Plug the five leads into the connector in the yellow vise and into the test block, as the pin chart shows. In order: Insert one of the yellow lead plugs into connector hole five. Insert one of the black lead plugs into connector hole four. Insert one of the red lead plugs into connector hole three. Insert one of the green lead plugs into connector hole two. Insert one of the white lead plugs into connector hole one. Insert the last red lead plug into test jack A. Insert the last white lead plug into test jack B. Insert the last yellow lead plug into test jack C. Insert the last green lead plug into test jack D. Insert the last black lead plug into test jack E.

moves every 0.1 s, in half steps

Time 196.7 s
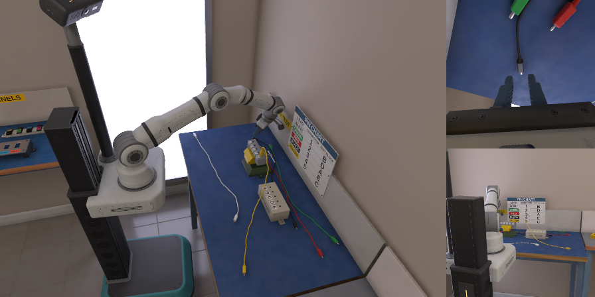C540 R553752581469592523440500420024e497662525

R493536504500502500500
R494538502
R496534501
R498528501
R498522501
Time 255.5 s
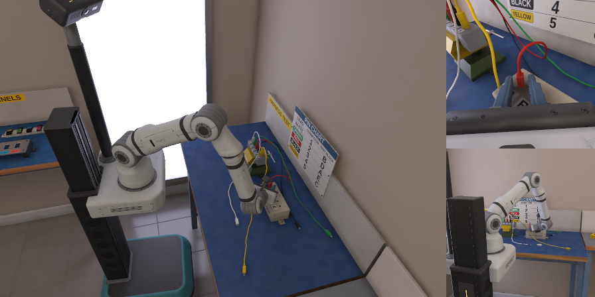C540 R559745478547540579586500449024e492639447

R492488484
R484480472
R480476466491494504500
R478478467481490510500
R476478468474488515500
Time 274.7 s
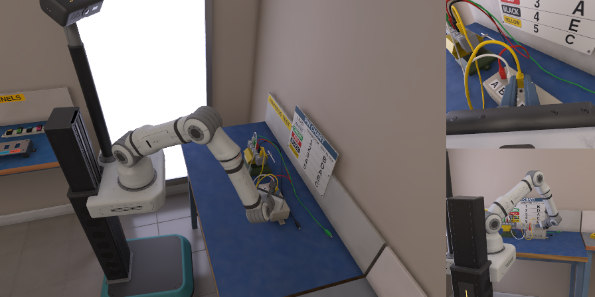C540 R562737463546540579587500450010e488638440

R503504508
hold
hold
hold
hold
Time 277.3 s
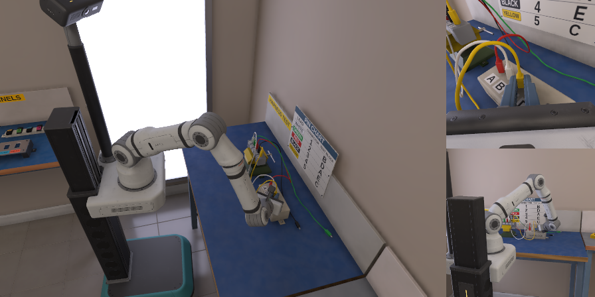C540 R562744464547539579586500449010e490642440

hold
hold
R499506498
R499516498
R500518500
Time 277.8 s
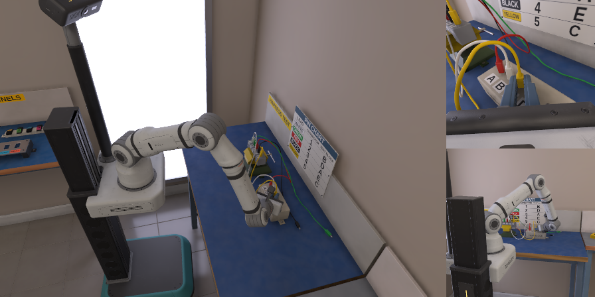C540 R562744464547538580586500449010e491643439

R500516500
R500512500
R500506500497500502514
R500504500
hold
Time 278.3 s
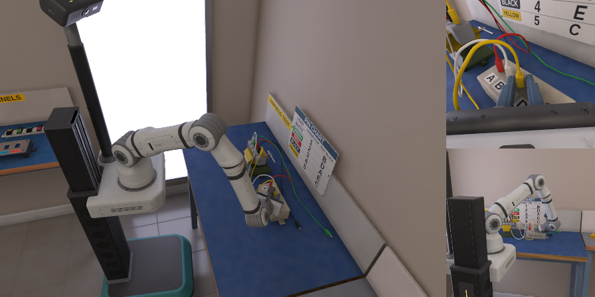C540 R562744464547539580586500450023e491643439

hold
R496498498
R490490485
R485480469
R482466452
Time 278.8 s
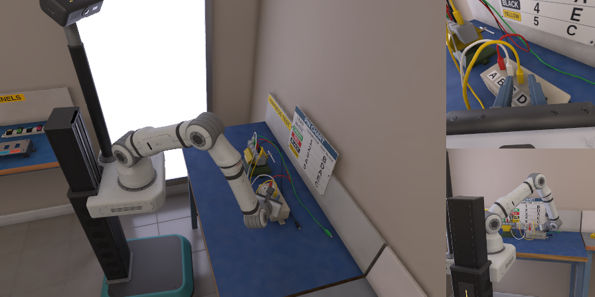C540 R560741460547539579586500449024e489641438

R484458439498498501500
R501462440489490505500
R517470450478482507500
R526484464472478509500
R526490474469478508500
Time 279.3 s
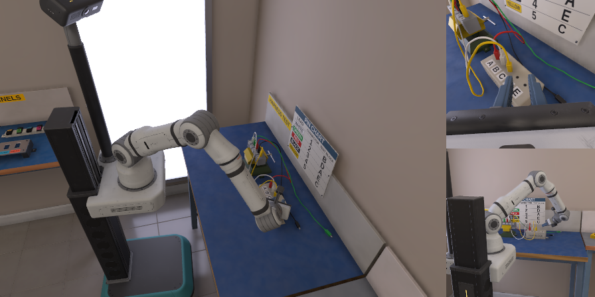C540 R562734446533554577592498461024e485637435

R527494480469478508500
R528494484468478506500
R528498484469478504500
R529498483468478502500
R529498483468480502500
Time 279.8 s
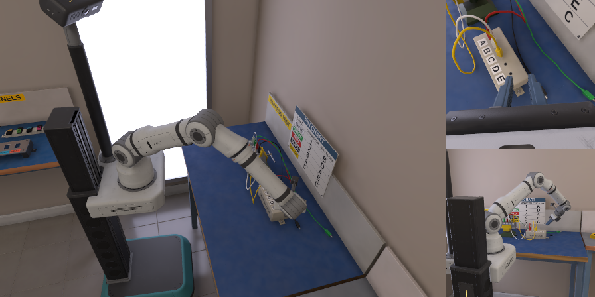C540 R570732441516577562598494482024e489640440

R531498485469480501500
R529500486468478499500
R530500487467478498500
R532498486468480495500
R532500486468480495500
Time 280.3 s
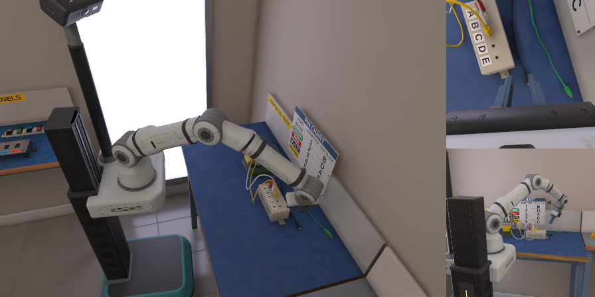C540 R578732438507592539599491504024e494643446

R532502486470480494500
R533502488468478492500
R532500486469478489500
R533500488469480489500
R533502488470480487500
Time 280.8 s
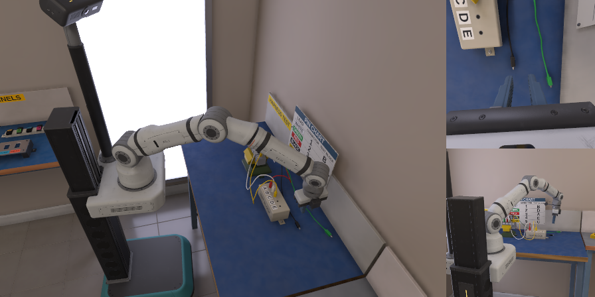C540 R587733434510599513596487526024e497645452

R533504488470480487500
R532502486471480485500
R533504488472480483500
R533506488472480480500
R531506489472482480500
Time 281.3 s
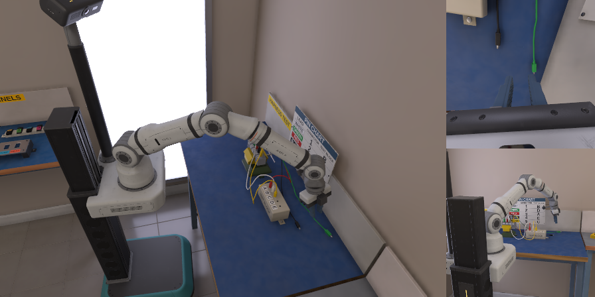C540 R596734431525596489586483548024e498643457

R532506491474482479500
R534508490476482478500
R534510487476482478500
R534516487477482477500
R542536487482484480500
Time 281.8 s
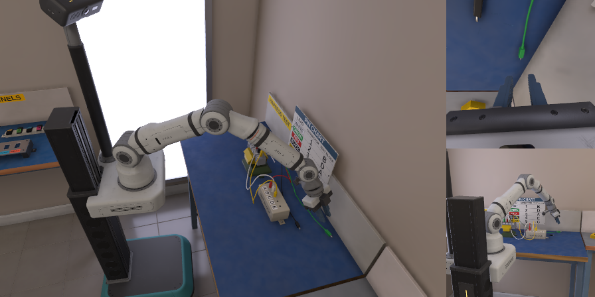C540 R604737428544586475575480564024e498643460

R543554486488490486500
R533560488
R514550496
R502526499
hold
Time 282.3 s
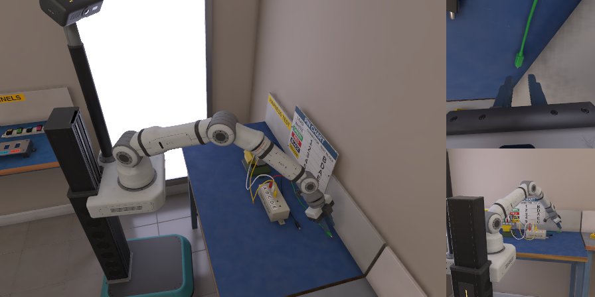C540 R611749425550582473571479568024e503654458

hold
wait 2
R502510503497498502500
R506522506495498503500
R507534507494500506500
R503536505494500506500
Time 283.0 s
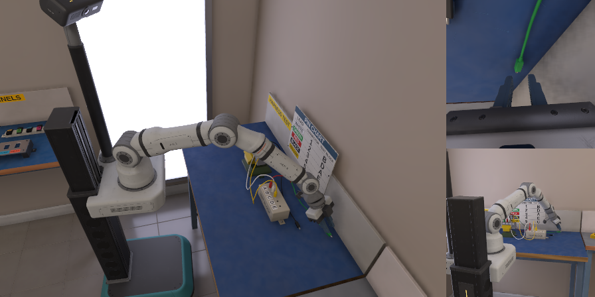C540 R612754426548583471571483569024e505658459

R502532503495500503500
R501526502497500502500
R501520502
R498514501
R500506500
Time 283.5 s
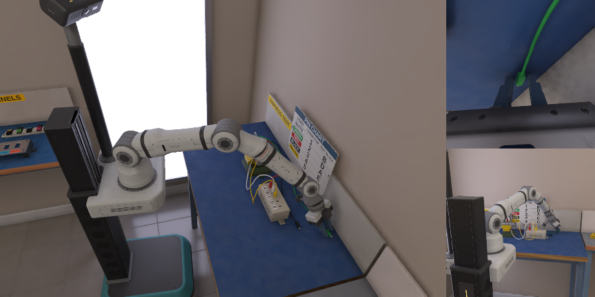C540 R612760427546583469571486569024e507663460

R500506500500500500476
hold
hold
hold
hold
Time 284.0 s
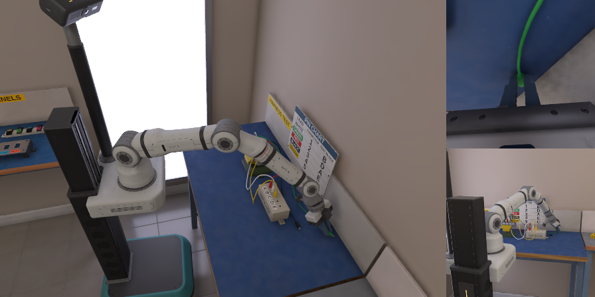C540 R612760427546583468571487569011e507663460

hold
hold
hold
R498488501509504503500
R496470501519510504500
R496454501527516504500
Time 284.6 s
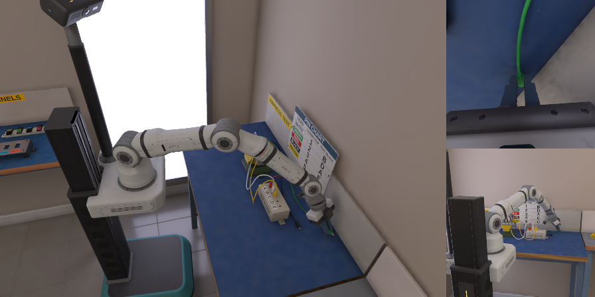C540 R612756427544586474575482564010e507661459

R491450504531518503500
R486454507534518504500
R482456509535518503500
R474458512535516503500
R467462515535516503500
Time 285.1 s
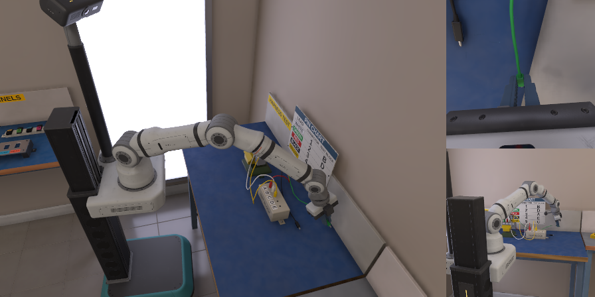C540 R608745429539592494583468545010e502654455

R462466518535518503500
R457470519535518503500
R452474522535516503500
R451478523535516506500
R449480524536516507500
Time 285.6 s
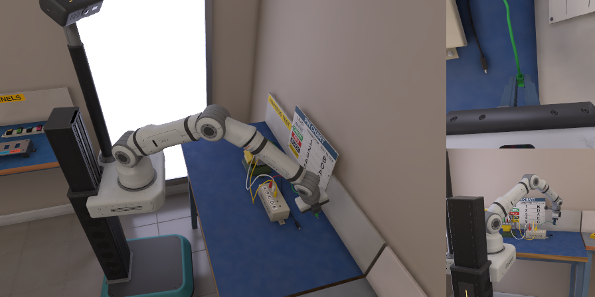C540 R595737436537591520590459516010e495642451

R447484525534516508500
R447486525534516508500
R450488526534516511500
R452490522534516511500
R453492524534516511500
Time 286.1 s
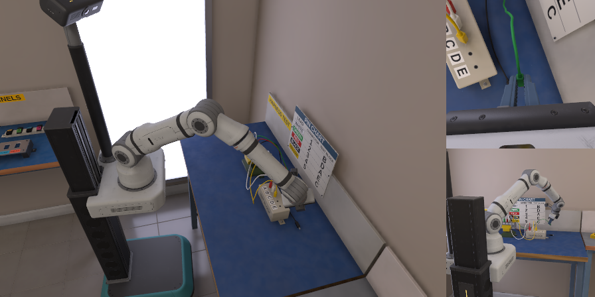C540 R581734442535583543593466490010e489635447

R453492524533518514500
R457494521533518514500
R459496522534516511500
R460498524533516510500
R463500524533518510500
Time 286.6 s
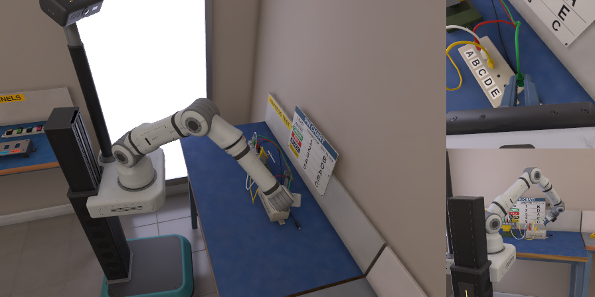C540 R571733448535572560593481469010e485632444

R465502523533520510500
R469506525532518508500
R474512526529516507500
R485522529520514506500
R495526525514508503500
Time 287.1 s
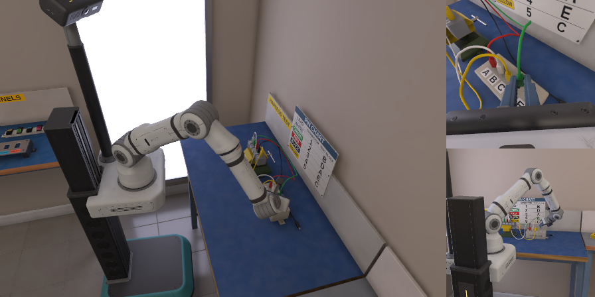C540 R564736456542557571587499450010e485633442

R498518516
R499508506503502501500
hold
R500498500500500500500
hold
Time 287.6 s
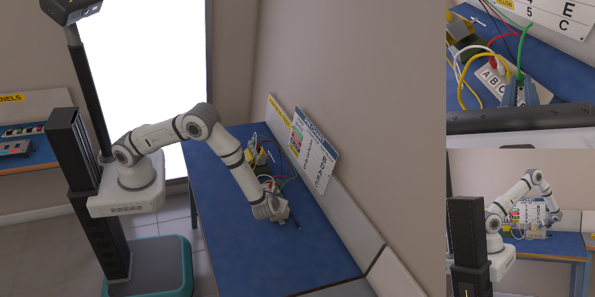C540 R564738457542555572586500449010e486635441

hold
hold
R498506501
R496510501
R496510501
R497510499
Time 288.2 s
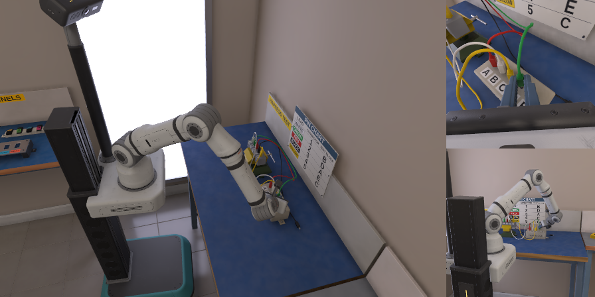C540 R563740457542555572586500450010e486635441

R498512501
R500516500
R500518500
R500520500
R497524499
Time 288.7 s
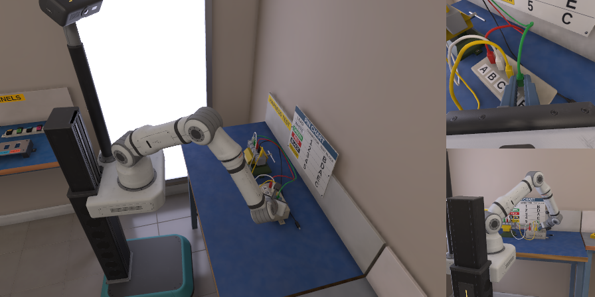C540 R563743457542554573586500450010e488638440

R497526499
R498524501
hold
R498516501
R498508501
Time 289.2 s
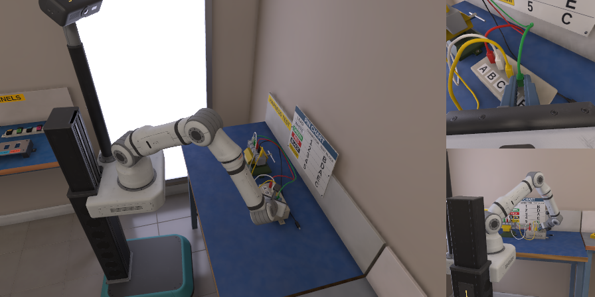C540 R563743457543553573586500449010e488639440

R498502501
R498496501
hold
hold
hold
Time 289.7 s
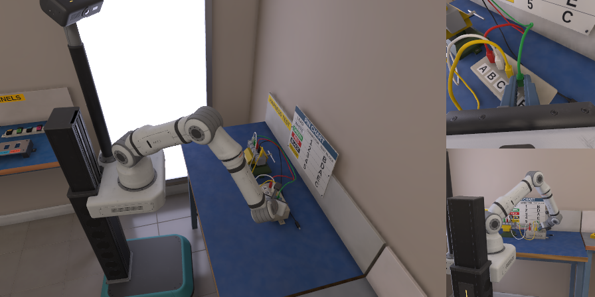C540 R563743457542555572586500449010e488638441

hold
hold
R497506499
R497516499
R497518499
hold
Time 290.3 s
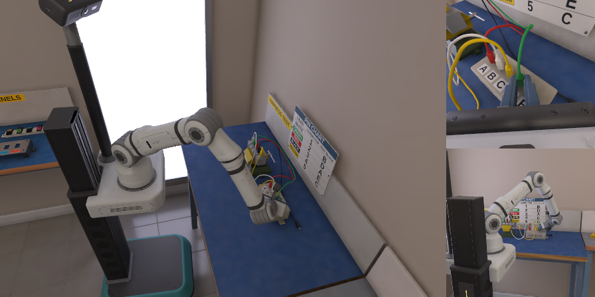C540 R563743457543553573586500449010e488639440

R498512501
R498506501495500503514
R498504501
hold
hold
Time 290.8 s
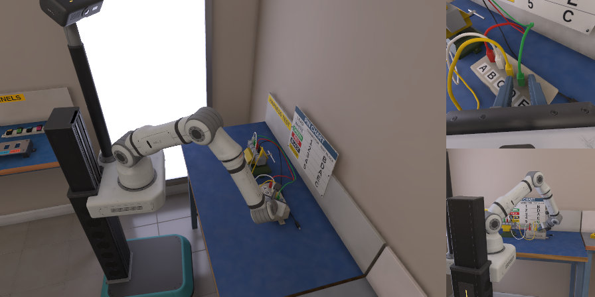C540 R563744457542555572586500449024e488638440

R498498497
R492490484
R484482472498498501500
R484478468492494506500
R487478470482488509500
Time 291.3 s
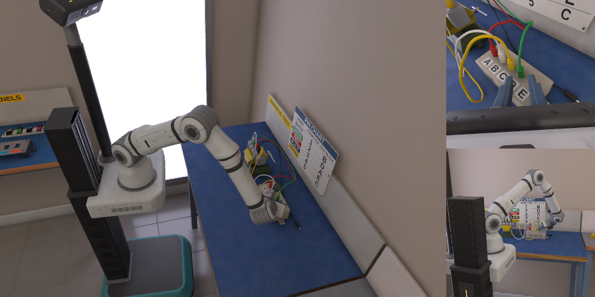C540 R560740452538559571588500452024e485635439

R490480473476484511500
R494482473473482513500
R503484472470482513500
R512488471469482511500
R518492473471480510500
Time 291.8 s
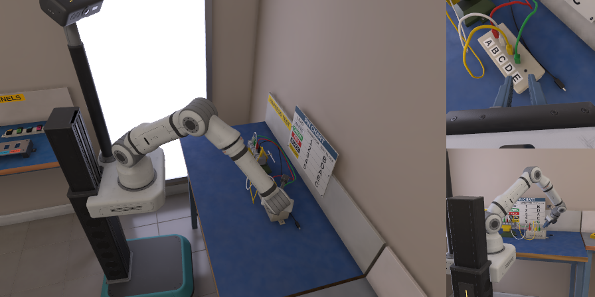C540 R561736444520580557595500467024e484631443

R523496477471480510500
R528500481469482508500
R531502485468482506500
R531504485468482506500
R532504486470482505500
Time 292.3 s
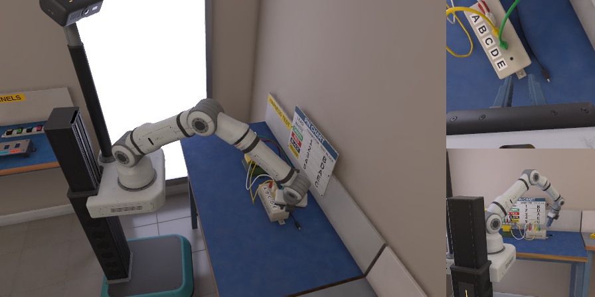C540 R568736440506593537599500483024e489635448

R530506487469482504500
R531508489468482502500
R531510489467482500500
R529514490468482499500
R528516491468480499500
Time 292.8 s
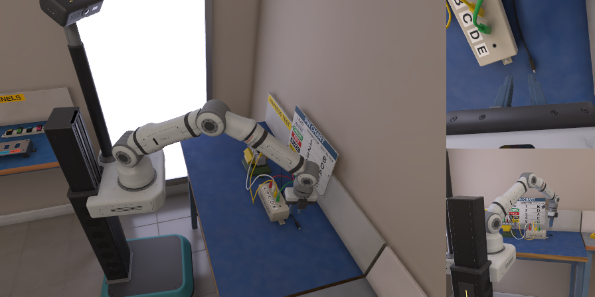C540 R577739436500600506600500501024e495640455

R525516491468480499500
R522522493469482497500
R520526494468482495500
R513528494471482495500
R508528497472484494500
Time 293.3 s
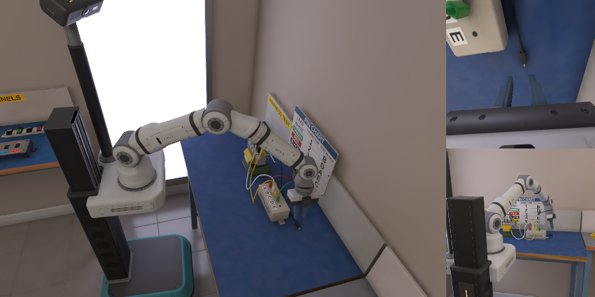C540 R582746434504597478598500518024e499644462

R503528498478488495500
R503524501485490495500
R502516499492494498500
hold
hold
hold
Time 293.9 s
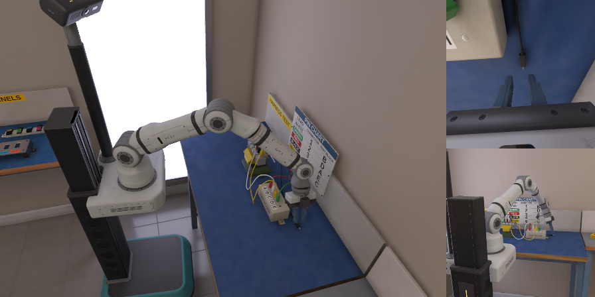C540 R582750434508594468597500524024e500645465

hold
R500510507504496499500
R502522513508492502500
R502534513509488503500
R503538512509486503500
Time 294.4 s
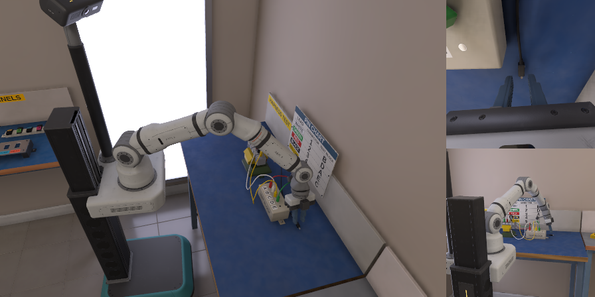C540 R583754436508596473596500529024e501647464

R501534509508490502500
R499526506
R498520501
R498516501501500502500
R500508500
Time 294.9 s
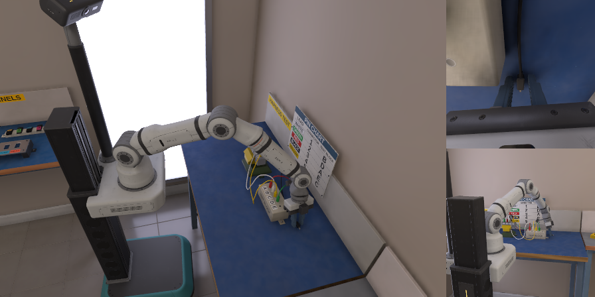C540 R583761438508597477594500534024e503651463

R500502500500500500500
hold
R500502500500500500476
hold
hold
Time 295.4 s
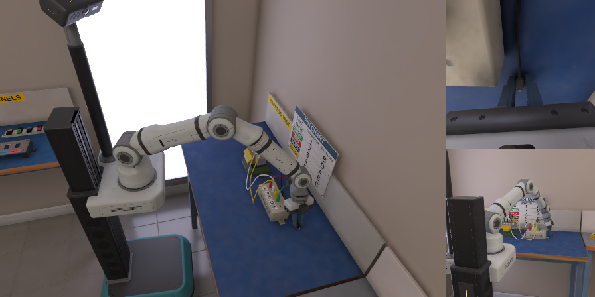C540 R583761438508597477594500534012e503651463

hold
hold
hold
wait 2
R499490498507504503500
R497478499516510506500
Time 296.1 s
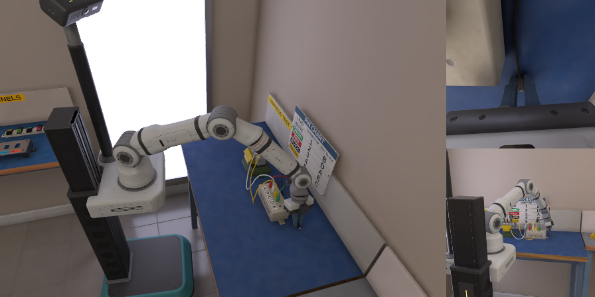C540 R583761438507597479594500533010e503651463

R499470498524514508500
R497468499529516507500
R498468501532518508500
R497468502532518508500
R497470502532518508500
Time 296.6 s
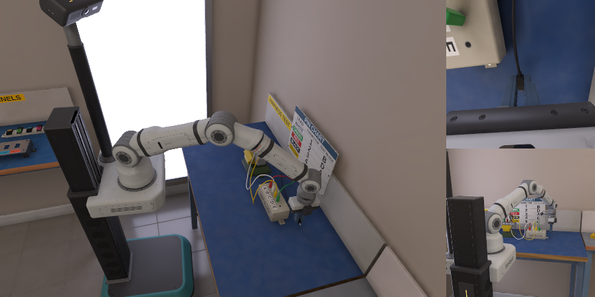C540 R582752438499600504598500518010e502652456

R495470503532518505500
R494470502534520504500
R492470503533518502500
R491472504533518502500
R487472506532518501500
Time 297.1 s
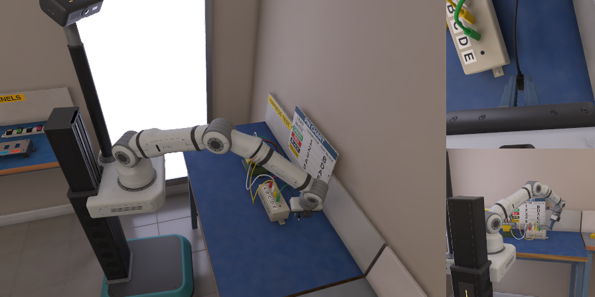C540 R581745439499595531600500503010e500654447

R484472505533518500500
R484472505532518498500
R483474507534518497500
R479478509534518497500
R478480510533518495500
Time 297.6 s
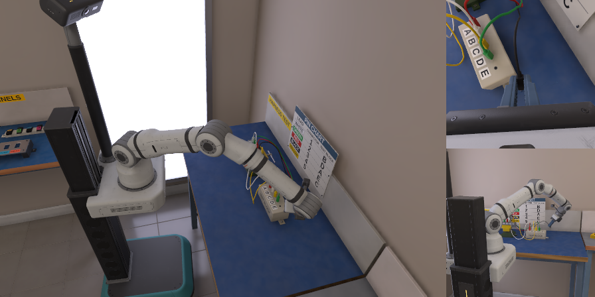C540 R577738440508581558599500486010e495650440

R477480508532518494500
R475482509532518494500
R474484512532518494500
R474488515531518492500
R474490515531518489500
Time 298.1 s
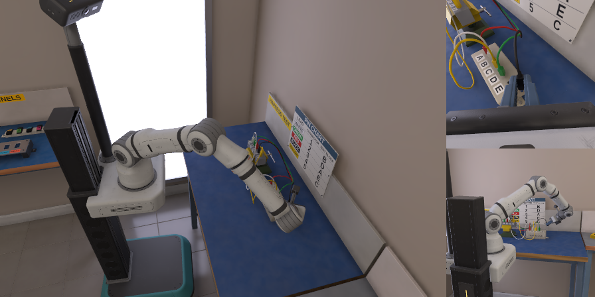C540 R570733444526557578595500468010e489645435

R477494515531518489500
R479500519530518487500
R485508522527516487500
R492516520526516488500
R500522519521512491500
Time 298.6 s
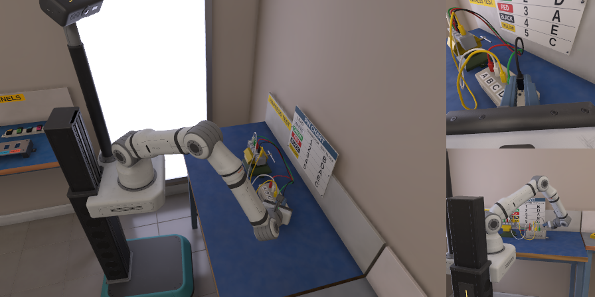C540 R565734449545531584588500453010e488645431

R505522516514508493500
R503516512
hold
R500498500500500500500
hold
